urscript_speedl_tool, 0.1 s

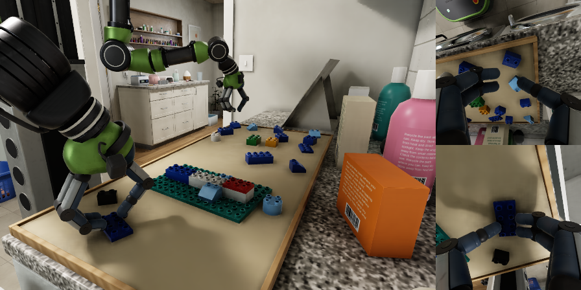R -160 228 335, 0 100 0, -75 0 -66, 19, tips 0 -19 129, 12 18 130, -12 17 131. L 68 177 973, 7 98 -18, 74 7 67, 24, tips 0 21 130, 12 -20 130, -12 -21 131. Base. Camera 251, 0 30 95, 100 0 0

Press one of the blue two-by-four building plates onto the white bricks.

speedl(in_tool([0.000, -0.003, 0.007, 0.00, 0.00, 0.00]), a=5) # right
rq_move(216) # right
set_thumb([0.000, 0.000, 0.000]) # right
set_index([0.000, 0.000, 0.000]) # right
set_middle([0.000, 0.000, 0.000]) # right
speedl(in_tool([0.000, 0.000, 0.000, 0.00, 0.00, 0.00]), a=5) # left
rq_move(205) # left
set_thumb([0.000, 0.000, 0.000]) # left
set_index([0.000, 0.000, 0.000]) # left
set_middle([0.000, 0.000, 0.000]) # left
set_base([0.000, 0.000, 0.00])
